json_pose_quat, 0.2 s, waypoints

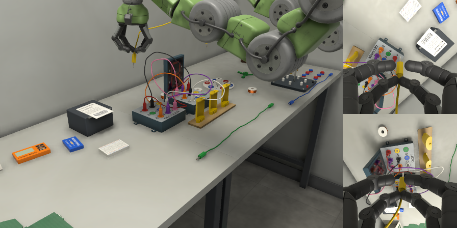R 604 -252 292, 12 22 -97, -98 21 -7, 12, tips 18 -14 131, 18 14 130, -18 7 143, -18 -6 143. L 651 133 294, 10 -6 -99, 85 52 5, 12, tips 18 14 131, 18 -14 130, -18 -8 145, -18 5 143. Base. Camera -45 869 560, 54 -72 -43, -80 -60 0
{"right": {"position": [0.604, -0.252, 0.292], "rotation": [0.117, -0.628, 0.768, 0.050], "gripper": 0.012, "thumb": [0.018, -0.014, 0.131], "index": [0.018, 0.014, 0.130], "middle": [-0.018, 0.007, 0.143], "ring": [-0.018, -0.006, 0.143]}, "left": {"position": [0.651, 0.133, 0.294], "rotation": [0.058, 0.489, 0.871, -0.002], "gripper": 0.012, "thumb": [0.018, 0.014, 0.131], "index": [0.018, -0.014, 0.130], "middle": [-0.018, -0.008, 0.145], "ring": [-0.018, 0.005, 0.143]}, "base": [0.000, 0.000, 0.000]}

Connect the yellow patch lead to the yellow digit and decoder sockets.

{"right": {"position": [0.605, -0.252, 0.292], "thumb": [0.018, -0.014, 0.130], "middle": [-0.018, -0.006, 0.136], "ring": [-0.018, 0.004, 0.138]}, "left": {"thumb": [0.018, 0.014, 0.130], "middle": [-0.018, 0.005, 0.139], "ring": [-0.018, -0.001, 0.141]}}
